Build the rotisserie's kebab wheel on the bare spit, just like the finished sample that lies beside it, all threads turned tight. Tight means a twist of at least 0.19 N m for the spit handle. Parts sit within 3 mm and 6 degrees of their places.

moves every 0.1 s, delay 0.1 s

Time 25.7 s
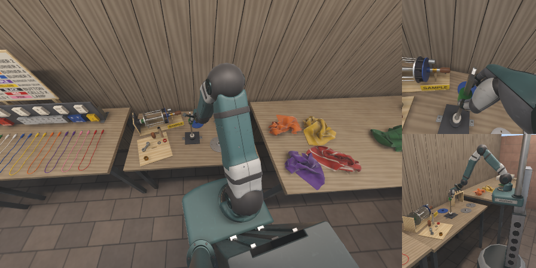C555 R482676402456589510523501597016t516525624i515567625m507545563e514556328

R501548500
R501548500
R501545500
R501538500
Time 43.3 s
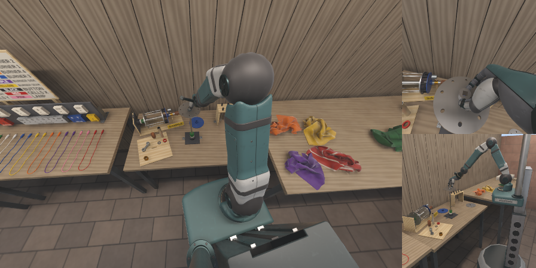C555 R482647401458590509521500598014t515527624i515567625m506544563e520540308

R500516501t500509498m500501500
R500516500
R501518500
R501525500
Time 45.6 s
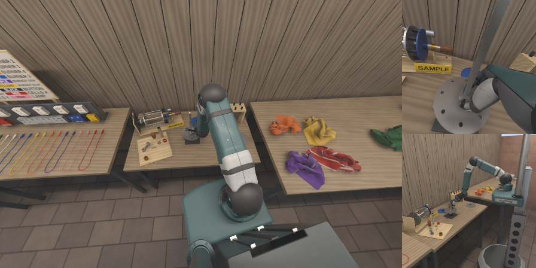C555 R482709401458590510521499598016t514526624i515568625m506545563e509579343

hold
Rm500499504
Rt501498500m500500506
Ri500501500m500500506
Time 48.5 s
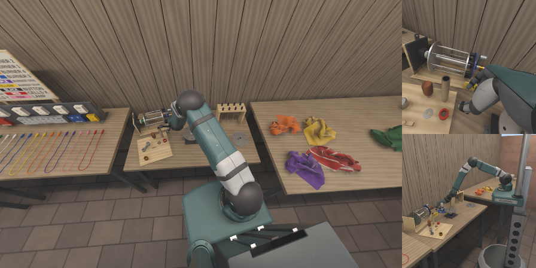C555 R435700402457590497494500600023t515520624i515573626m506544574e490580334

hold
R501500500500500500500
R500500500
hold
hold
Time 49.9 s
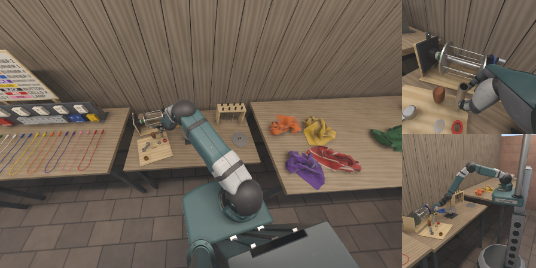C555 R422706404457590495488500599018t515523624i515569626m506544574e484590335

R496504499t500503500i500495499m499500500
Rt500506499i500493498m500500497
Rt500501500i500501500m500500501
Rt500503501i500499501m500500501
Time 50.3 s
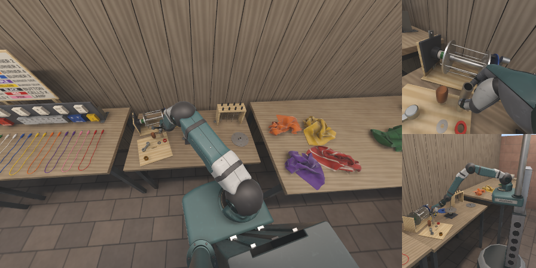C555 R420708404457590494487500599011t515527624i516564624m506544572e483592335

Rt500500501i500500501
Rt500506499i500494499m500500498
Rt501508498i501492498m500500497
Ri501492498m500500497
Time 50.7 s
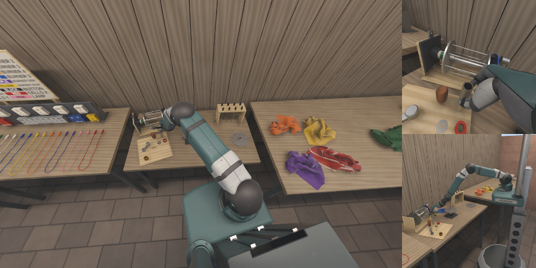C555 R420707404457590494487500599010t515529624i515564625m506543573e483592335

Rt500507498m500500497
Rm500500497
Rm500500497
Rm500500497
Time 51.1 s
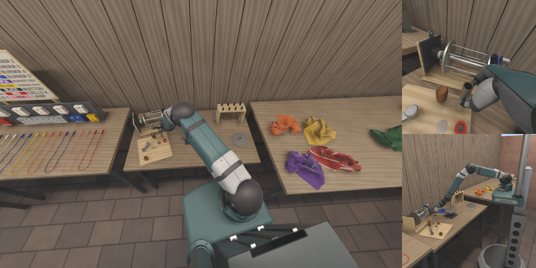C555 R420708404457590494487500599009t515530624i516563625m506544569e483592335

hold
Rt501507499m500500497
hold
R500499501
Rm500501498
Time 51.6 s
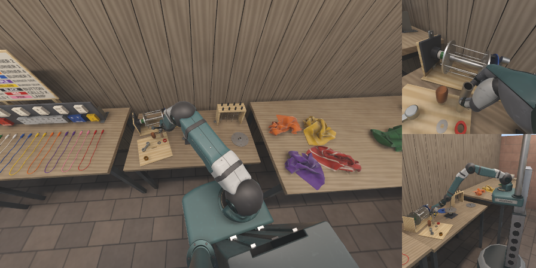C555 R420707404457590494487500599009t515529624i516563625m506544565e483592335

R500500500
hold
hold
R500490500
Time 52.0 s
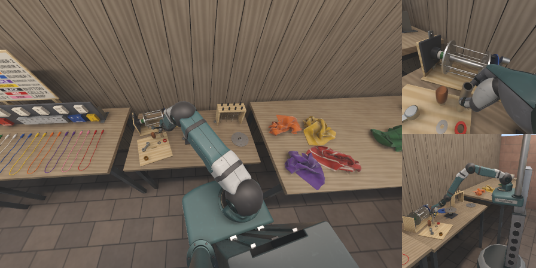C555 R420707404457590494487500599010t515529624i516563625m506545563e483593335

R501479500
R504472500
R509468500500501500500
R517463500500502500500
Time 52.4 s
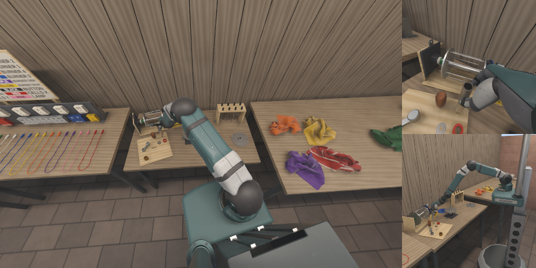C555 R421698404457590495488500599010t515529624i516563625m506545563e484586334

R524460499500503500500
R527458498500504500500
R527457499499504500500
R527457499499504500500
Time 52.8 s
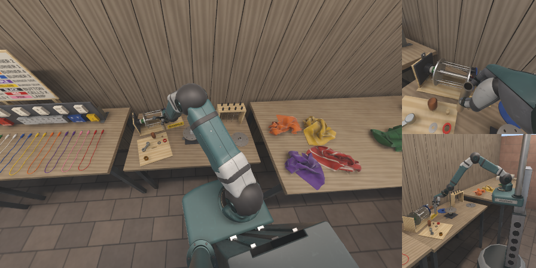C555 R432680404456590497493499600010t515529624i516563625m506545563e491570330

R528458499500504499500
R527457499500503499500
R527457499500504500500
R527457499499504500500
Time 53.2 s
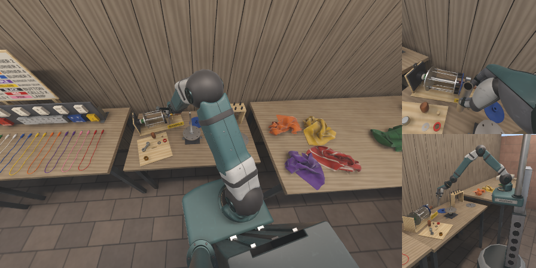C555 R442664403456590500498499600010t515529624i516563625m506545563e501556322

R528457500499504499500
R528458500500504500500
R529459499500505500500
R532460499499505500500
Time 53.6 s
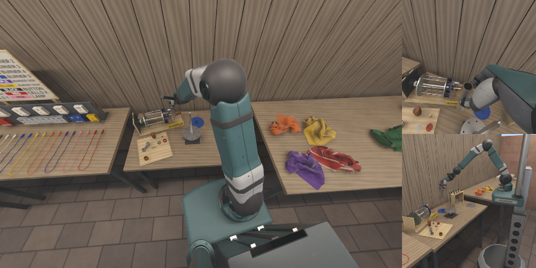C555 R456643403456590503505499600010t515529624i516563625m506545563e511544312

R535463499499506499500
R539471499500506500500
R541481498500507500500
R537493498500507500500
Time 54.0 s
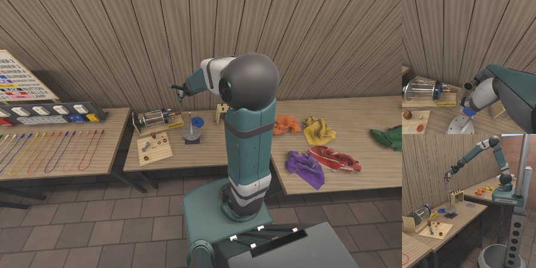C555 R471629402457590507515499599010t515529624i516563625m506545563e520537301

R529501499500505499500
R516503500
hold
R502500501
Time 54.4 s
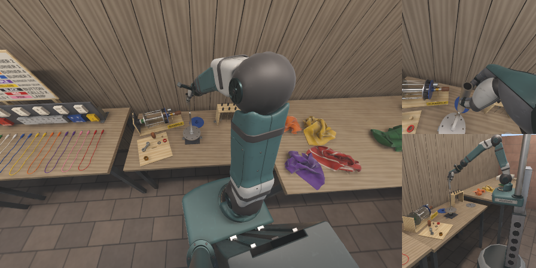C555 R481628402457590509521499598010t515529624i516563625m506545563e524535297

hold
hold
hold
R501507499500502501500
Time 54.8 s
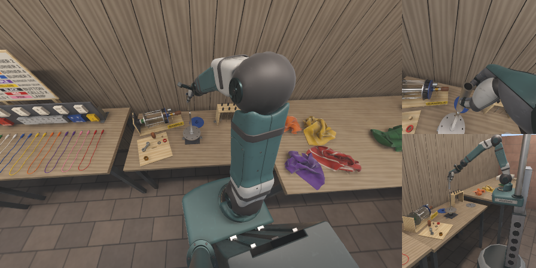C555 R481628402458590509521499598010t515529624i516563625m506545563e524535297

R501515498499503502500
R500517498500502502500
R500516499
R501516499500500500500t502507498
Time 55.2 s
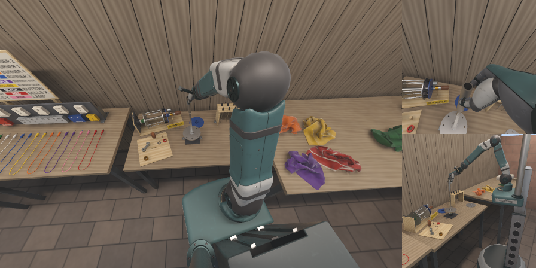C555 R482634401456589510523500597010t515529624i516563625m506545563e523536299

R501517500
R500520501
R500526500
R500536500
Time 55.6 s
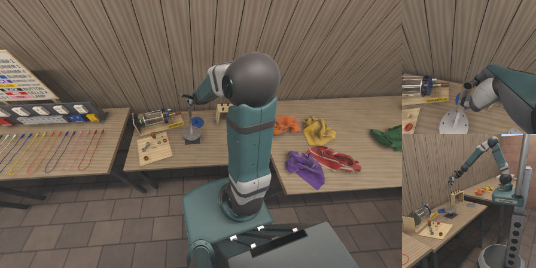C555 R482643401456589510523500597010t516530624i516563625m506545563e522538304

R500544500
R500547500
R500547499
R500547499
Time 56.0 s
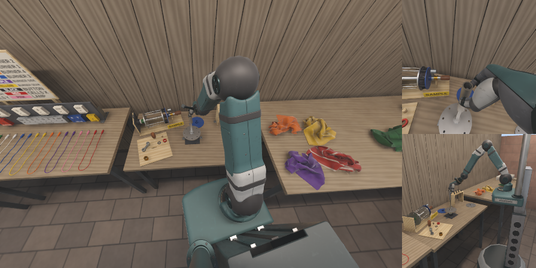C555 R482662401456589510523500597009t516530624i516564625m506545563e518545315

R500546499
R500540499
R500533499
R500524499
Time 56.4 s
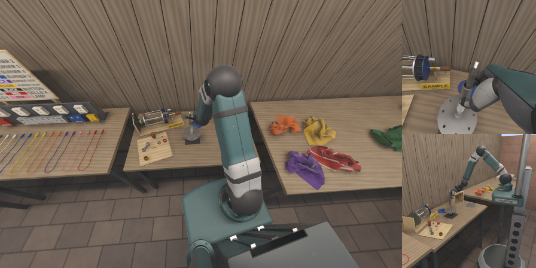C555 R482681401456589510523500597009t516530624i515564625m506545563e514556328

R500515499
R500507500
hold
hold
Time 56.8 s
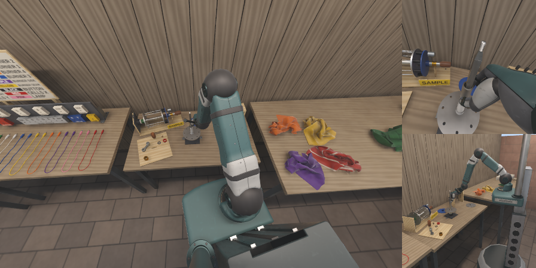C555 R482687401456589510523500597009t516530624i515564625m506545563e512561332

Rt500504499i500494498
Rt500501500i500498500
Rt500499500i500501500
Rt500497500i500503500
Rt500495500i500505500
Rt500495500i500505500m500500502
Rt500496500m500498507
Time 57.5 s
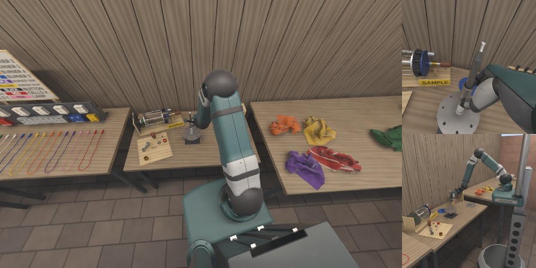C555 R482687401456589510523500597014t515527624i515568625m506545563e512561332

Rm500498508
Rm500499507
Rm500500502
Rm500500502
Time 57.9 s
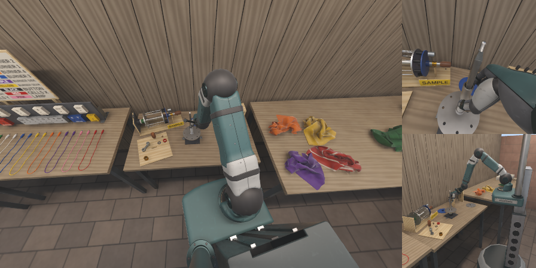C555 R482687401456589510523500597018t515524624i515571625m506543571e512561332

Rm500501502
hold
R502499499
R510495497500502500500m500500501
R519490496500503500500t500495500i500504500
R528489495500504499500
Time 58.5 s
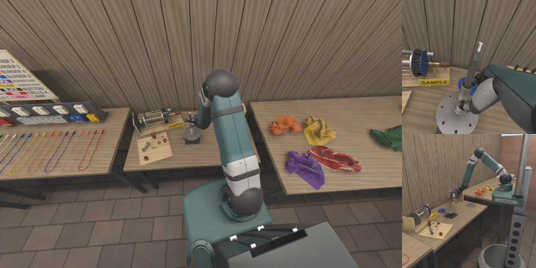C555 R484686400456589511524500597019t515523624i515571625m507543574e514560332

R535493494500504498500
R541501495500503495500
R547509496499502493500
R550513496499502492500
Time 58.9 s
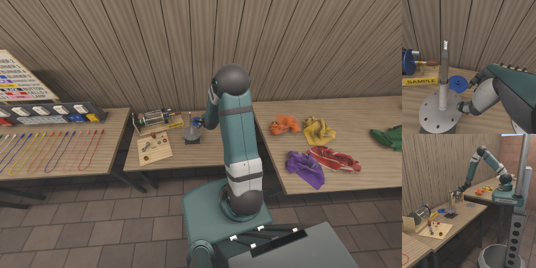C555 R498683398460591513530499596025t515519624i515575625m507543574e520556330

R551514496499502491500
R550514497499501491500
R551514497498502491500
R551513497498502492500
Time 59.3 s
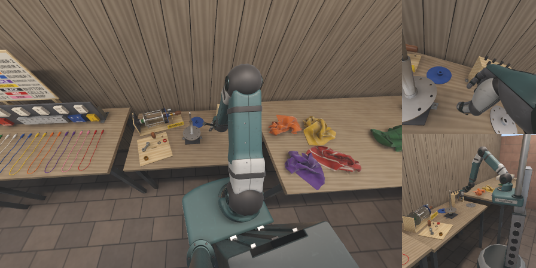C555 R520689396472595513532496595026t515519624i515575625m507543574e530558333

R551513496498502492500
R552514496497502492500
R552514497497502492500
R551514496497501492500
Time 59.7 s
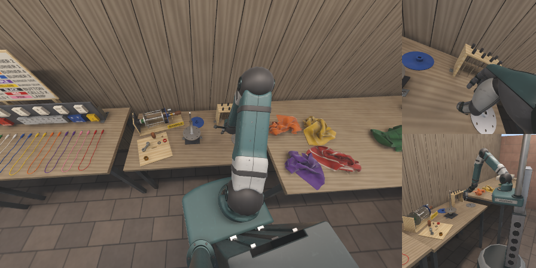C555 R542695395484598510534496594026t515519624i515575625m507543574e541561336

R551513496496501492500
R552514496496501493500
R552514497496501493500
R551513496496501493500
